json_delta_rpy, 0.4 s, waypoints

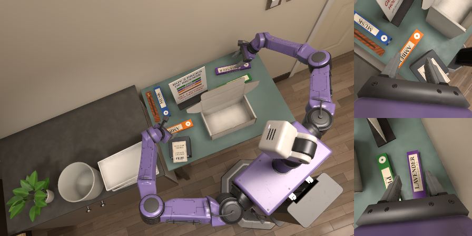R 619 -376 95, 34 53 -78, 84 -54 0, 60. L 544 195 176, 12 -45 -88, -99 -10 -8, 60. Base. Camera 88 268 1488, 34 -10 -93, -65 -74 -16

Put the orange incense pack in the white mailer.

{"right": {"position": {"x": 4.0, "y": -4.8, "z": -21.2}, "rotation": {"roll": -0.1, "pitch": -0.1, "yaw": 0.1}}, "left": {"position": {"x": 23.0, "y": -82.5, "z": -122.7}, "rotation": {"roll": -4.9, "pitch": 4.2, "yaw": -27.4}}}
